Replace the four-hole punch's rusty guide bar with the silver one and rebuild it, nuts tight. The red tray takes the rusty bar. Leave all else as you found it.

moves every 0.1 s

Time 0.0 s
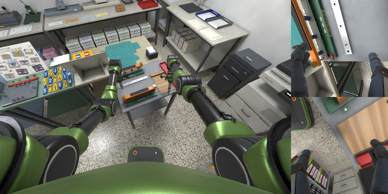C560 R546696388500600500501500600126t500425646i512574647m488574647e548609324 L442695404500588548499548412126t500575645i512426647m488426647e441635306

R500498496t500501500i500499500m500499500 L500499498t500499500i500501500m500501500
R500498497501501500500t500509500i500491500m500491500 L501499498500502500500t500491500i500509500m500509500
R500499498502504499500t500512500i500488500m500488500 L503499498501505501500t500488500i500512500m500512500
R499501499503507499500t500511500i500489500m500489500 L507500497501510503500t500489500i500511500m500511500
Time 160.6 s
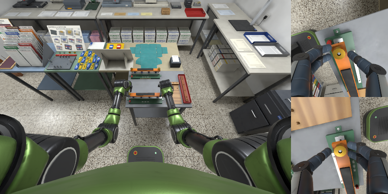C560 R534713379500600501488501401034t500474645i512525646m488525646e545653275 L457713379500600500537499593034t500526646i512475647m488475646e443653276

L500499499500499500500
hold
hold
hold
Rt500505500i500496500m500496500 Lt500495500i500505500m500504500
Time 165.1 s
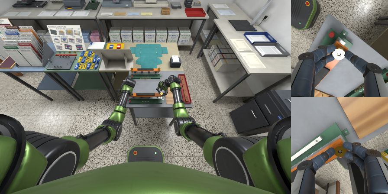C560 R534713379501600500583499444017t500482645i512516646m488517646e550649283 L458713379500600498458502591018t500519645i512484647m488483646e449651279

R501499498502545501500 L501499499503548500500
hold
R501499498501510500500
hold
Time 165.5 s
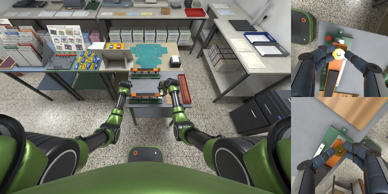C560 R533713379500600501563501422017t500482645i512516646m488517646e549652278 L457713379500600500488500599018t500518645i512484647m488483646e446653275

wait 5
L501499497
hold
hold
Rt500515494i500491497m500491497 Lt500485494i500511496
R500499497500499500500t500507498i500496499m500495499 L500499497500499500500t500493497i500505498m500505498
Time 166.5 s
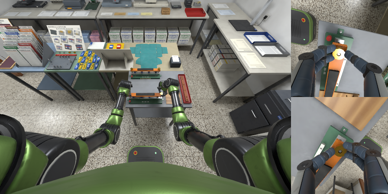C560 R533713379500600501562500422017t500482645i512516646m488517646e549652277 L457713379500600501488499599018t500519645i512484647m488483646e446653275

R500499497500496500500t500499500i500501500m500501500 L500499497500497500500t500501500i500499500m500499500
R500499497500491500500t500498500i500502500m500502500 L500499498500492500500t500501500i500498500m500498500
R500499497500484500500t500498500i500503500m500503500 L500499498500484500500t500502500i500497500m500497500
R500500497500467500500t500497500i500504500m500504500 L499500498499467500500t500503500i500496500m500496500
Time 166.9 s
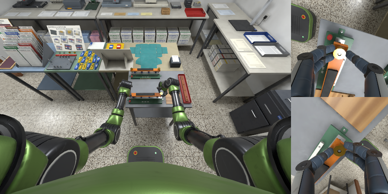C560 R533713378500600501571500429023t500479646i512518646m488519646e549652279 L457713379501600500477500597024t500522646i512482647m488481646e446653275

R500500498500449499500t500495500i500506500m500505500 L499500497499449500500t500505500i500493500m500495500
R500500498500435500500t500495499i500506500m500505500 L500499498500436501500t500505499m500495500
R500499500500429500500t500496499 L501498500500430501500
R500498500500426501500t500498500 L500498501500428502500t500501500
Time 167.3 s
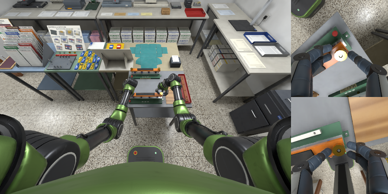C560 R533713378501600501600499491034t500473645i512524646m488524646e550647288 L457713378501600500421501561034t500527645i512476647m488476646e449650282

R501497500500426501500t500500501 L500498500500427502500t500499500
R500497499500426500500m500501501 L500498499500427502500
R500498498499426500500t500501500 L500498498500428501500t500499500
R500498498499426499500 L500498498499428501500
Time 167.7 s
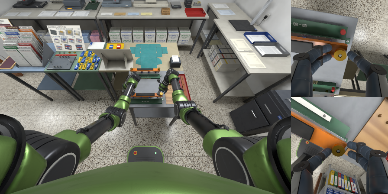C560 R534713378500600502574498568034t500474646i512525646m488525647e549636303 L457713378500600501401501485034t500526645i512475647m488475646e453642295

R500498497499427499500 L499497498499428500500
R499497498499427499500 L500497499499428500500
R499497498499426499500 L500497498499428500500
R499497498499426499500 L500497498498428500500
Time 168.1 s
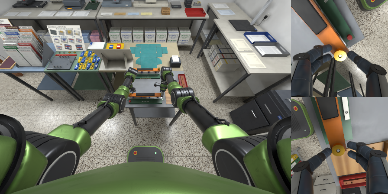C560 R534714379499600502501498600034t500474645i512525646m488525647e543623315 L458713378500600501442501418033t500526645i512476647m488475646e453629310

R500497497499426499500 L499497497498427499500
R500497497500426498500 L499497497499427499500i500499500
R500497497501426498500 L500497497499427499500
R500498497501426498500 L500497497500427499500
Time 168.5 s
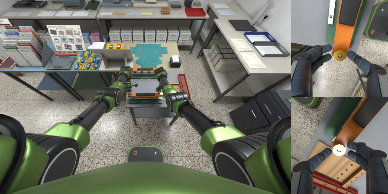C560 R534713378498600501427498568034t500474645i512525646m488525647e538627310 L458713378499600500520500402034t500526645i512475647m488475646e448623316

R500498498501426498500 L500497497500427499500
R500498498501426498500 L500498498500427499500
R500499499501426498500 L500498499500428498500
R500499499501426498500 L500499499501428498500
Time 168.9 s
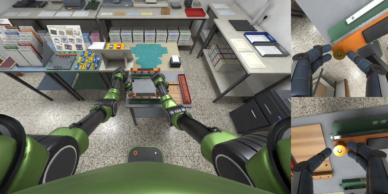C560 R534713379499600500400499493034t500474645i512525646m488525647e537640296 L458713379499600499584501447034t500526645i512475647m488475646e442635306

R500499499501426499500 L501499499501428498500
R500499499502426499500 L500499499501427499500
R500498499502426500500 L501498499501427499500
R500498499502427500500 L501498499502428499500
